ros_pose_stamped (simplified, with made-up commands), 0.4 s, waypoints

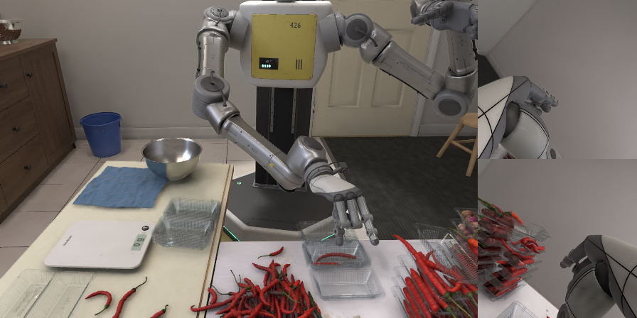R 794 216 112, 55 29 -78, 70 36 62, 73, tips 9 -10 133, 16 112 134, 7 47 80, -11 44 71. L 493 384 500, 84 -54 -10, -54 -84 4, 104, tips 9 10 133, 25 -112 135, 6 -113 135, -11 -113 131. Camera 1417 99 582, -88 -17 -44, -19 98 -1
right_pose: {position: {x: 0.7936, y: 0.2165, z: 0.1115}, orientation: {x: 0.492, y: 0.807, z: 0.281, w: 0.168}}
right_gripper: {position: 0.0734}
right_thumb: {thumb_x: 0.0088, thumb_y: -0.0100, thumb_z: 0.1327}
right_index: {index_x: 0.0163, index_y: 0.1123, index_z: 0.1342}
right_middle: {middle_x: 0.0069, middle_y: 0.0469, middle_z: 0.0800}
right_ring: {ring_x: -0.0106, ring_y: 0.0438, ring_z: 0.0707}
left_pose: {position: {x: 0.4931, y: 0.3841, z: 0.5004}, orientation: {x: 0.715, y: -0.195, z: 0.640, w: 0.201}}
left_gripper: {position: 0.1037}
left_thumb: {thumb_x: 0.0088, thumb_y: 0.0099, thumb_z: 0.1331}
left_index: {index_x: 0.0249, index_y: -0.1125, index_z: 0.1348}
left_middle: {middle_x: 0.0065, middle_y: -0.1125, middle_z: 0.1353}
left_ring: {ring_x: -0.0114, ring_y: -0.1133, ring_z: 0.1313}

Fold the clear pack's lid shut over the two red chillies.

right_pose: {position: {x: 0.7937, y: 0.2161, z: 0.1041}, orientation: {x: 0.493, y: 0.807, z: 0.280, w: 0.169}}
right_gripper: {position: 0.0738}
right_thumb: {thumb_x: 0.0089, thumb_y: -0.0104, thumb_z: 0.1326}
right_index: {index_x: 0.0163, index_y: 0.1123, index_z: 0.1337}
right_middle: {middle_x: 0.0068, middle_y: 0.0470, middle_z: 0.0795}
right_ring: {ring_x: -0.0106, ring_y: 0.0440, ring_z: 0.0704}
left_pose: {position: {x: 0.4931, y: 0.3840, z: 0.5005}, orientation: {x: 0.715, y: -0.195, z: 0.641, w: 0.200}}
